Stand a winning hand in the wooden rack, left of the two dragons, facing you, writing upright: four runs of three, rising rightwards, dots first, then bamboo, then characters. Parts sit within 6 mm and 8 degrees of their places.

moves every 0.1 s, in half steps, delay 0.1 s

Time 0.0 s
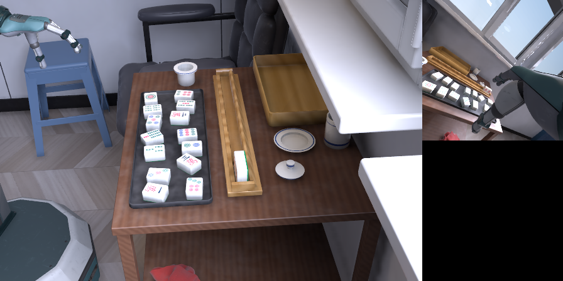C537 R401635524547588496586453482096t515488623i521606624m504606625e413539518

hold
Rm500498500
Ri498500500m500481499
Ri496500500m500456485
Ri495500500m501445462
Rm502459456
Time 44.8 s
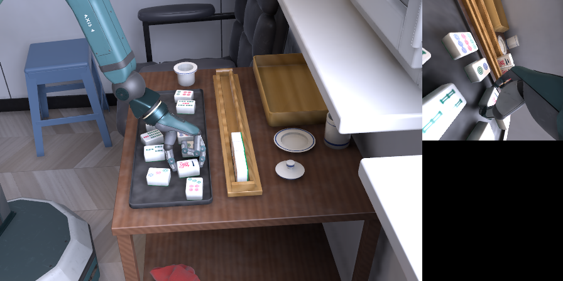C537 R478691485512590457597499524030t515515624i515577625m506545563e412561507

R506476498535532509500i501493499
R513472494563562512500m500500501
R512478492566572507500t500507500i500494500
R509486490561576498500m500500502
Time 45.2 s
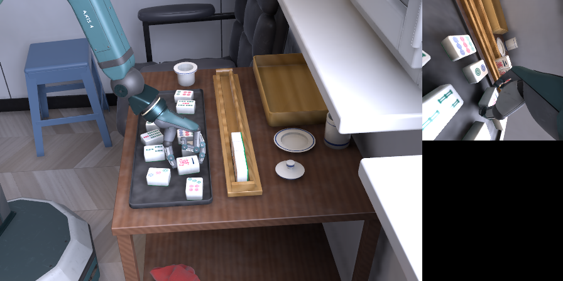C537 R478688486506594466599499513031t515515624i515577625m506545563e412558507

R507490489556578491500
R504492486553578482500t500506499
R499494485550578474500m500500501
R495500487550574466500
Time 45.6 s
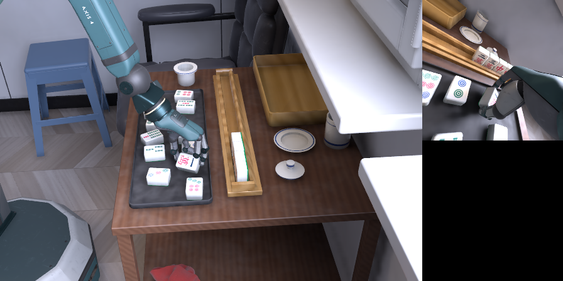C537 R479686485504600507591499459031t515515625i515578626m506545565e410556503

R492504488546570456500
R488510489545566446500
R486514490542556443500
R482516491528536459500
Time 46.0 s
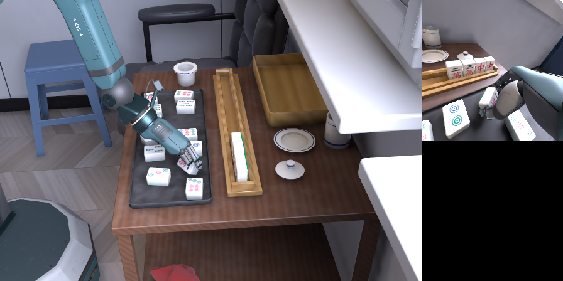C537 R480686484542586529559499419031t515515624i515578626m506545566e410560501

R480512492512518479500
R485508494
hold
R499502498
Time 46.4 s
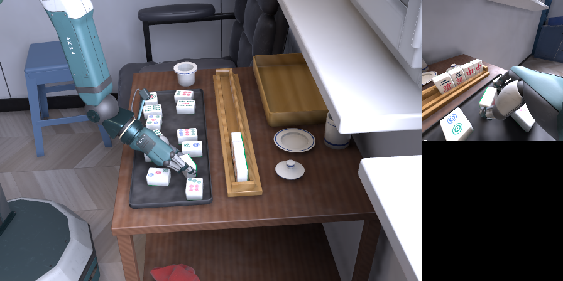C537 R477688482562572530543500410031t515515624i515577626m506545566e410567499

R500502500500500500500
Rt500505500i501496500
R500500500t500502500i500499500
Rt500499500i500501500
Rt500497500i500503500
Rt500495500i500505500
Rt500494500i500507500m500499504
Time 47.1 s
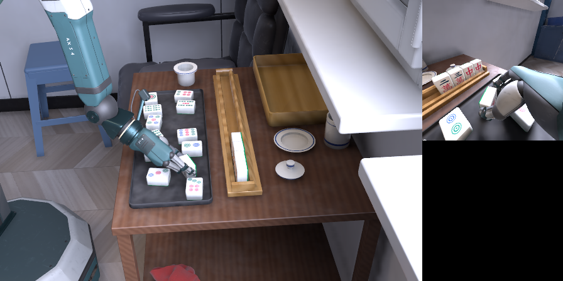C537 R477688482562572530543500410034t515513624i515579626m506545566e410567499

R502494499t500497500i500504500m500500505
R502474499496494508500m500500506
R504454499489488518500m500500505
R510456499478472535500t500501500
